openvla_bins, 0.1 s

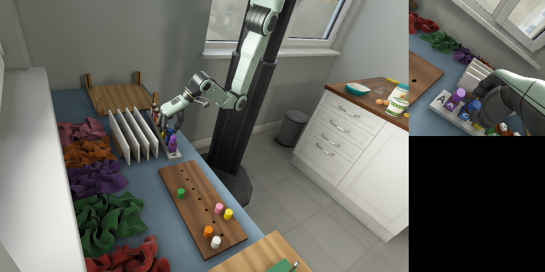R -156 -25 1037, -20 80 56, -89 10 -45, 19, tips 19 35 148, 32 73 150, 7 72 149, -14 52 67. Base. Camera 709, 17 -79 -58

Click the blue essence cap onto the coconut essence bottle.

128 128 128 128 128 128 45 128 126 128 128 129 128 128 129 128 128 128 128 128 128 128
